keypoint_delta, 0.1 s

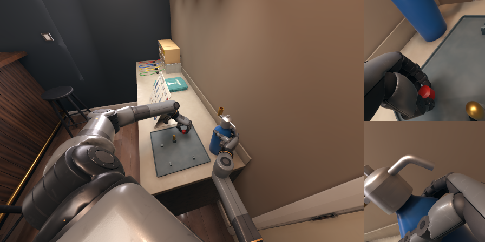R 237 514 443, -20 20 96, 98 -1 21, 80, tips 28 -7 124, 27 85 125, 6 94 124, -17 93 121. L 13 638 556, 0 100 0, -100 0 6, 16, tips 17 -31 123, 25 -64 125, 6 -63 124, -13 -40 59. Base. Head 36 44. Camera 691, 0 70 72, 100 0 0

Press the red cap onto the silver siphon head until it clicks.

R503514502512504500483506495t492541501i498473496m500485499r501493501 L506457501514500497485500498t504473489i499515495m500512495r500499498 E500500
